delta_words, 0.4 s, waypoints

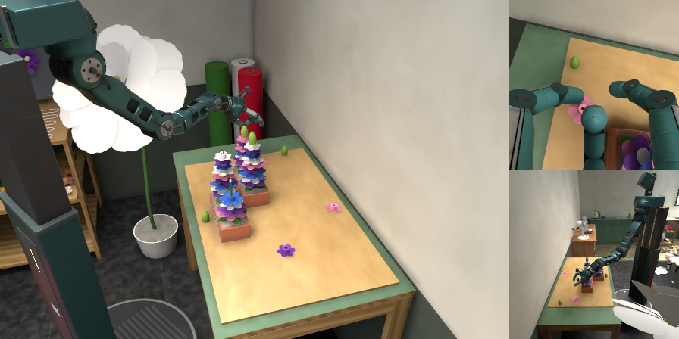R -4 786 1526, 71 69 13, 0 18 -98, 32, tips 0 -22 144, 25 15 153, 19 -11 99. Base. Camera 1731, -1 55 84, 100 1 0

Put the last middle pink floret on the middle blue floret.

R down 96 close 1t500500500i501500500m500500500 B500500500
